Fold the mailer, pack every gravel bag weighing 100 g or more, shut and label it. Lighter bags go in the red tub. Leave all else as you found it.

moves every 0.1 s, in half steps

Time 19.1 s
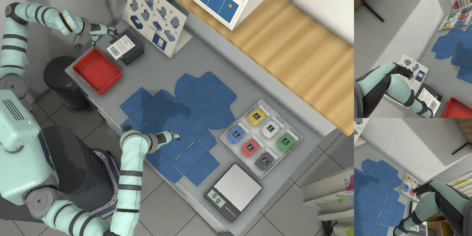C571 R480803329500600500591500542081t513490603i518589604m503590605e447769245 L419803433500600500409500458081t513510603i518411604m503410605e336787454

R498498498 L498496498
B501497502
B503488509
B507476517
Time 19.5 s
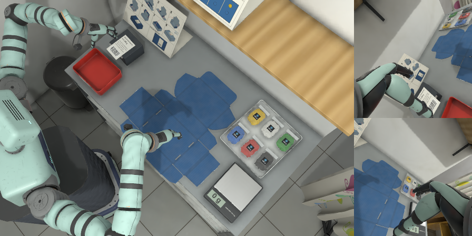C571 R481803330500600499590500544081t513490603i518589604m503590605e450769245 L419803433500600500410500456081t513510603i518411604m503410605e336787452

B510465525
B513455531
B515448536
B517443540
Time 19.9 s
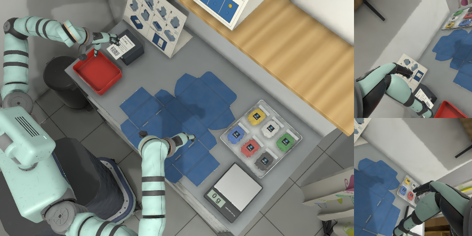C571 R495804326500600500585500553081t513490603i518589604m503590605e469769240 L423803423500600500415500448081t513510603i518411604m503410605e337787437

B519441543
B519441543
B517443541
B515447537
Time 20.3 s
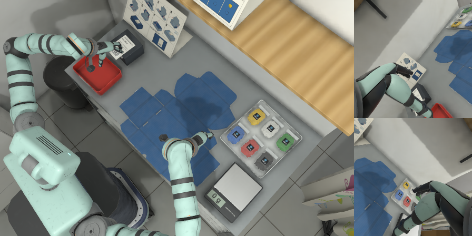C571 R511804327500600500578501563081t513490603i518589604m503590605e497769238 L427803413500600500422500437081t513510603i518411604m503410605e340787416

B513455532
B511464526
B508474518
B504486509
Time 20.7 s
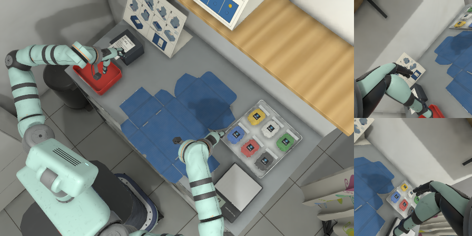C571 R521804328499600500573501568081t513490603i518589604m503590605e514769239 L431803408500600500427500432081t513510603i518411604m503410605e343787403

R491494504 L491500504
hold
hold
hold
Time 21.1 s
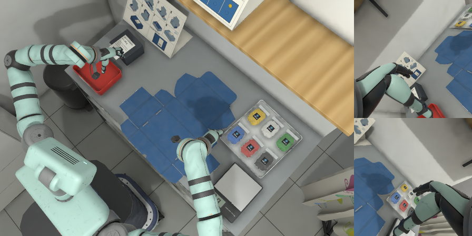C571 R519803328500600500573500568081t513490603i518589604m503590605e515769238 L429803408500600500427500432081t513510603i518411604m503410605e343787402

hold
hold
R496498499502500502500
R487500505503500507500
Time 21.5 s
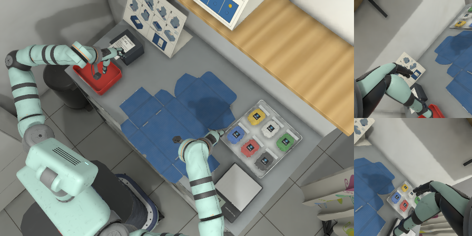C571 R519804329498600500573501568081t513490603i518589604m503590605e515769239 L430803408500600500427500432081t513510603i518411604m503410605e344787402

R477506511505498513500
R468512518509498523500e505510507
R460516524514498532500e506514510
R449516528515498542500e508520510
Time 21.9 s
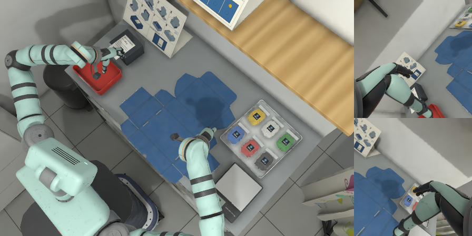C571 R513806333483598506571508570081t513490603i518589604m503590605e516771240 L430803408500600500427500432081t513510603i518411604m503410605e344787402

R437512534518500551500e510524512
R430506538521504562500e511532515
R426496541523508573500e512536513
R423482543523512583500e514538513
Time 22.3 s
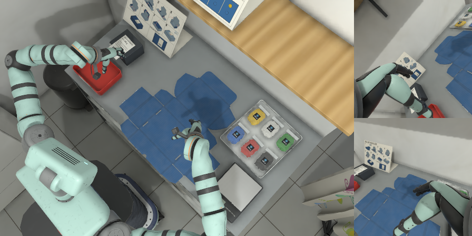C571 R494807343436574523563533570081t513490603i518589604m503590605e518777243 L430803408500600500427500432081t513510603i518411604m503410605e344787402

R429464544523518593500e512544513
R443450545521524603500e512550513
R464436545518530614500e510552510
R492428545514536624500e509556508
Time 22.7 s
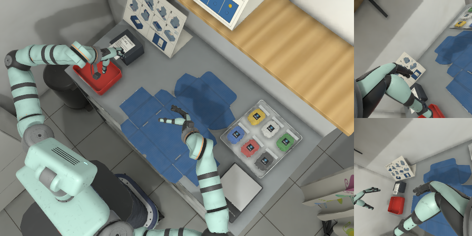C571 R483793355411504546537565567081t513490603i518589604m503590605e520786245 L430803408500600500427500432081t513510603i518411604m503410605e344786402

R531428546509542631500e509566508
R569440542502546640500e507570508
R605464533499550647500e503574503
R638498526494552650500e498574498
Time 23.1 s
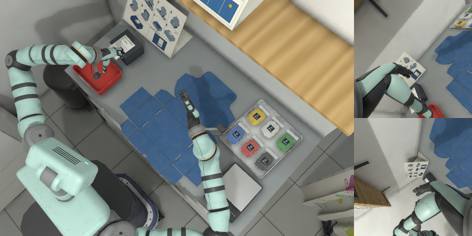C571 R498781364459439567489577563081t513490603i518589604m503590605e522800246 L430803408500600500427500432081t513510603i518411604m503410605e344787402

R655544513487554653500
R656592497483556654500
R646638478479556653500
R621676461475556652500e486574489
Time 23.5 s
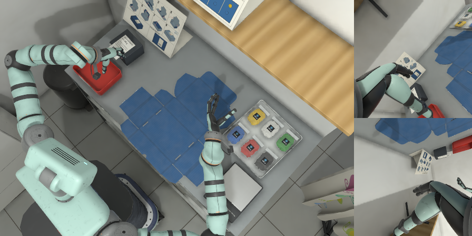C571 R539806363567470568441534573081t513490603i518589604m503590605e520815244 L430803408500600500427500432081t513510603i518411604m503410605e343786402

R583692446471558643500e484570488
R546652440463552606500e491536496
R519590443451538567500e501496506
R504544452451526555500e505486524
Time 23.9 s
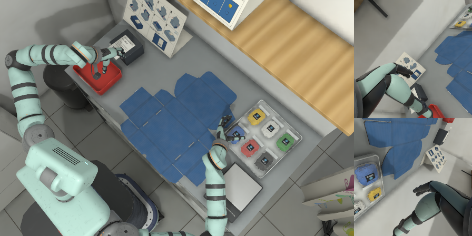C571 R549837350583542537452518586081t513490603i518589604m503590605e518823242 L430803408500600500427500432081t513510603i518411604m503410605e344786402

R493526468461522565500e499500541
R478522481468518573500e492514554
R460516485472510574500e490518555
R448510485477502569500e489520551
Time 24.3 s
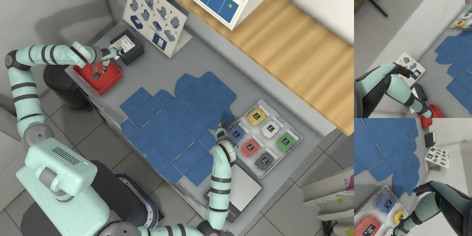C571 R541843345551585516452513587081t513490603i518589604m503590605e517825251 L430803408500600500427500432081t513510603i518411604m503410605e344787402

R442500483481494561500e488518546
R444492484484486554500e489514543
R450488487488482546500e489512541
R455484488491482541500e488510536
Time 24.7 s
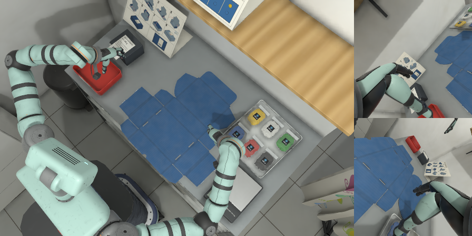C571 R529843342513599509440501580081t513490603i518589604m503590605e515829259 L430803408500600500427500432081t513510603i518411604m503410605e344787402

R464484488495482534500e489506530
R472486490497484524500e491504525
R479488491498486518500e493504521
R485490493499490512500e494502517
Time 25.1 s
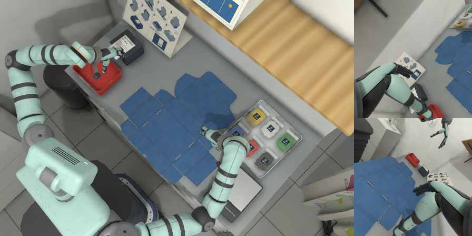C571 R523840340495600508432491573081t513490603i518589604m503590605e513830264 L430803408500600500427500432081t513510603i518411604m503410605e344787402

R491494494500494508500e496502511
R497496497
hold
hold
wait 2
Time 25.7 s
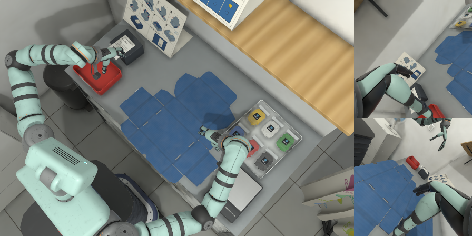C571 R522840340492599508431489572081t513490603i518589604m503590605e513831265 L430803408500600500427500432081t513510603i518411604m503410605e344787402

R499494496
hold
hold
R498496498
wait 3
Li499500500m500510501
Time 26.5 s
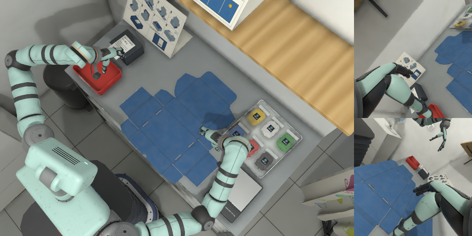C571 R522840340493599508431489572081t513490603i518589604m503590605e513830264 L430803408500600500427500432081t513510603i518411604m503411605e344787402

Li497500500m500537490
Li496500500m501550470
Li496500500m502539461
Lm502518469
